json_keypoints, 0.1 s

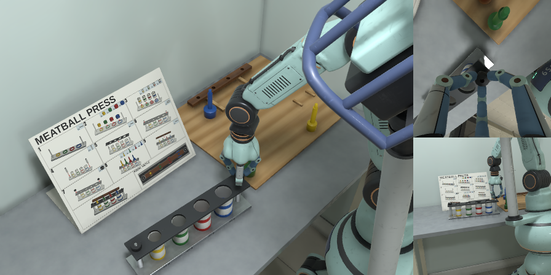R 322 67 130, 0 1 -100, -100 2 0, 22, tips 0 -19 145, 17 9 146, -16 9 146. Base. Camera -61 786 1128, 39 -57 -73, -83 -56 0
{"arm": {"points": [322.2, 66.6, 249.7, 342.6, 66.9, 129.7, 301.0, 67.9, 129.8], "thumb": [0.0, -19.0, 145.3], "index": [16.8, 9.4, 145.6], "middle": [-15.9, 8.8, 145.6]}, "base": [0.0, 0.0, 0.000]}

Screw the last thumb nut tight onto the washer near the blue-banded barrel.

{"arm": {"points": [321.5, 67.0, 248.2, 334.6, 67.4, 128.1, 307.8, 68.1, 128.2], "thumb": [0.0, -5.2, 138.6], "index": [-1.0, -1.6, 135.6], "middle": [2.6, -1.1, 135.0]}}
